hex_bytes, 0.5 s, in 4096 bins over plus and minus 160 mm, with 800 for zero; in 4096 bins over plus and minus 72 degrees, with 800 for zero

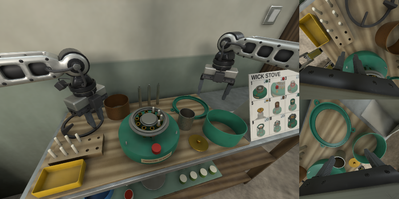R 274 270 427, 0 100 0, 89 0 -45, 90. L -191 297 291, 1 100 1, 46 -1 89, 26. Base. Camera 453, 0 58 82, 100 0 0

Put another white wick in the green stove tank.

8008008008008008002E9BC55BAA69800800800C40800800800
